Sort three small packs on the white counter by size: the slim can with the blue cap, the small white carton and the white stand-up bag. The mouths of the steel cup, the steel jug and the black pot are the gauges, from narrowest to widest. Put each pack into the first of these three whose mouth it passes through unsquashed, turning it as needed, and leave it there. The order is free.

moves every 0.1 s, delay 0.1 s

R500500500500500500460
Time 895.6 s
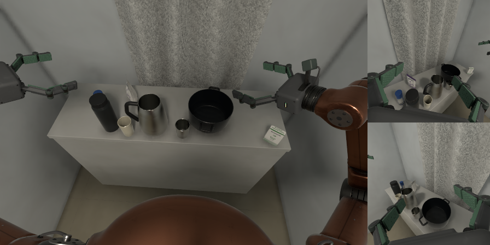C555 R549605368441533574572481567138e633652289 L404598369562531572571516431138e350645269

R507507500498500498460
R517519501494499495460
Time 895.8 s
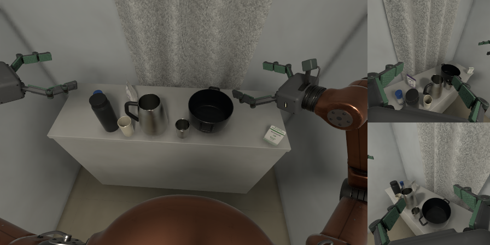C555 R549605368441533574572481567134e633652289 L404598369562531572571516431138e350645269

R529533502489499491460
R539544503485498488460
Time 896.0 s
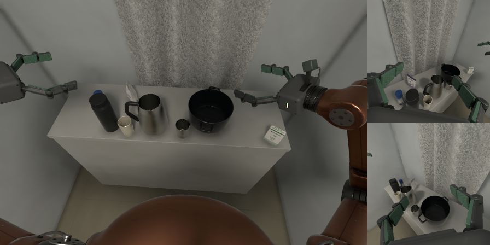C555 R552608368442537572571481567118e634651288 L404599369562531572571516431138e350645269

R545551504483498486460
R548554504482498486460e513491483
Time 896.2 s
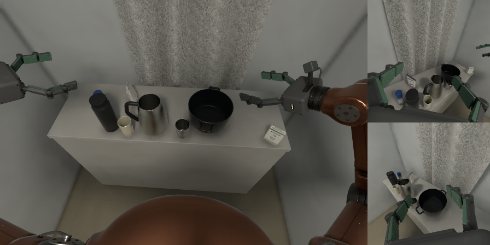C555 R558616369444547568569482570100e636650285 L404598369562531572571516431138e350645269

R549554504482498485500e511490487
R549554503481498485500e509488491
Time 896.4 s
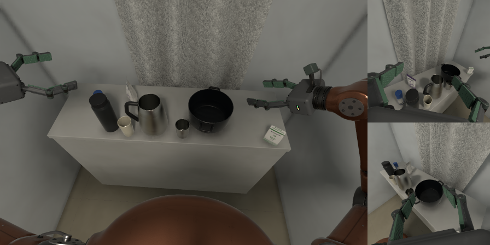C555 R566625370447558562567484572082e638649282 L404598369562531572571516431138e350645269

R549554503481498485500
R549554503481498485500
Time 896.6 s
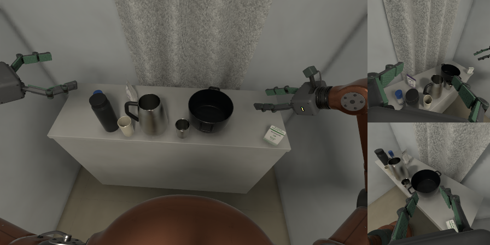C555 R574634370451568555565486575065e640648280 L404599369562531572571516431138e350645269

R549554504482498485500
R549554504482498484500
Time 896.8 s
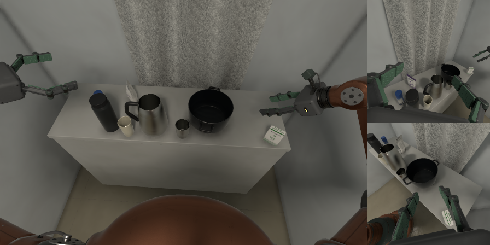C555 R582643371456577547563489577065e641646279 L404599369562531572571516431138e350645269

R549554504482498484500
R548554503482499484500e498490511
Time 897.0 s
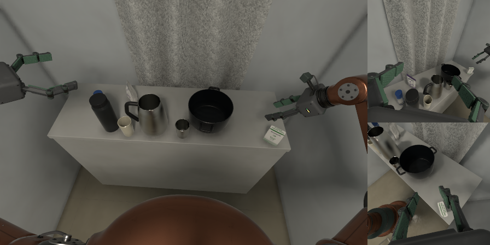C555 R590652372463585538560491579065e642643279 L404599369562531572571516431138e350645269

R545552503483499485500
R540551503484499486500
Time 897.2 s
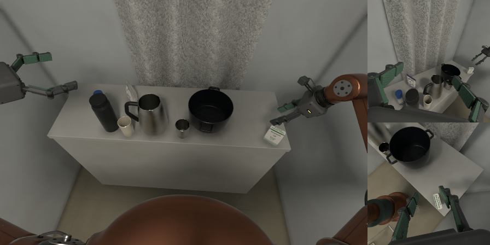C555 R598660372470591528559494580065e642641280 L404599369562531572571516431138e350645269

R531545503486499488500
R521539502488499490500
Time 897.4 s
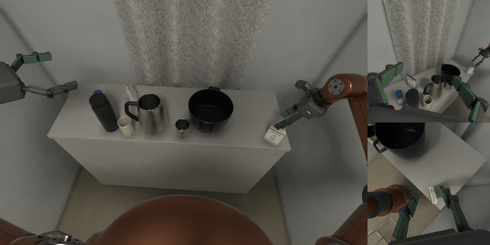C555 R604668373477595520558497581065e641640282 L404598369562531572571516431138e350645269

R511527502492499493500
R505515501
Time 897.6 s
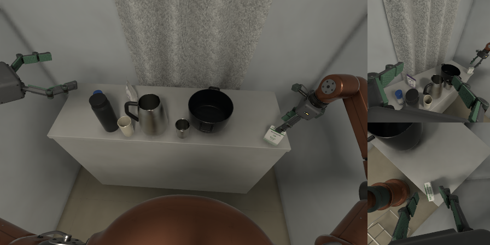C555 R608675373482597513557500582065e640640285 L404598369562531572571516431138e350645269

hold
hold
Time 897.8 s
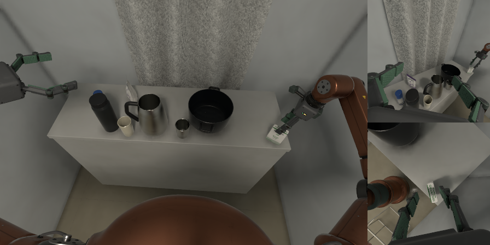C555 R608677374484598511557501582065e639640286 L404599369562531572571516431138e350645268

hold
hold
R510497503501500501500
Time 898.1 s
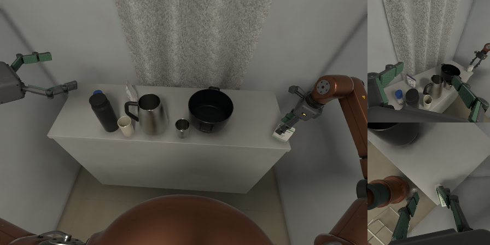C555 R608677374484598511557500582065e639640287 L404598369562531572571516431138e350645269

R521493506
R531492509502500502500
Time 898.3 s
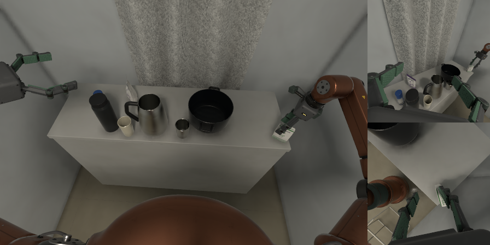C555 R609677374484598511557500582065e639640286 L404598369562531572571516431138e350645269

R533493510502499502500
R527500510502499502500
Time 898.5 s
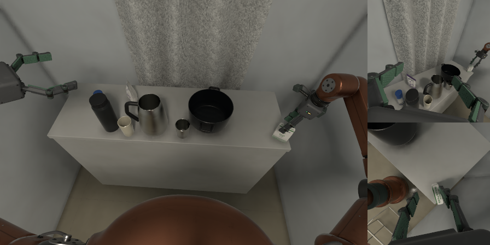C555 R614676375483598511557500582065e639638286 L404598369562531572571516431138e350645269

R519506508502499502500
R510508505
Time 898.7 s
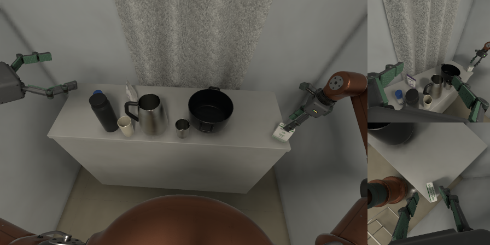C555 R619675377481597512556500583065e640637286 L404598369562531572571516431138e350645269

hold
hold
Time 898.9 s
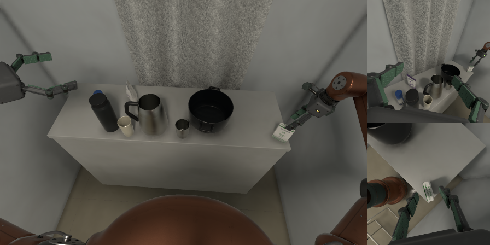C555 R621677378480597513556500583065e640638286 L404598369562531572571516431138e350645269

R500500500
hold
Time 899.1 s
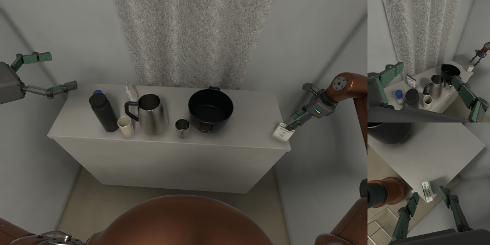C555 R621677378480597513556500583065e639638286 L404598369562531572571516431138e350645269

hold
R497510500
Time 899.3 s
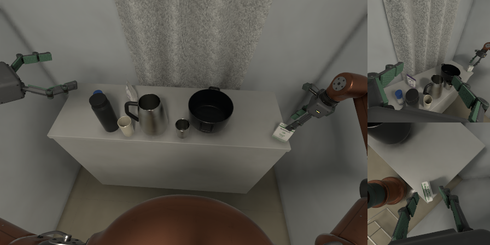C555 R621677378480597514556500583065e640638286 L404598369562531572571516431138e350645269

R494519501
R491528501e496517499
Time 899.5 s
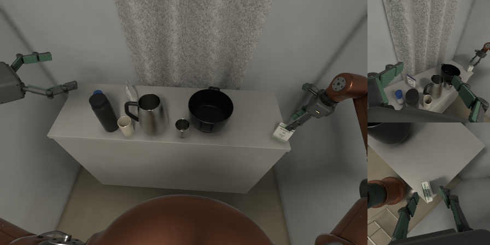C555 R621679378480597514556500583065e640638286 L404598369562531572571516431138e350645269

R491529502500499501460
R492525502500499501460
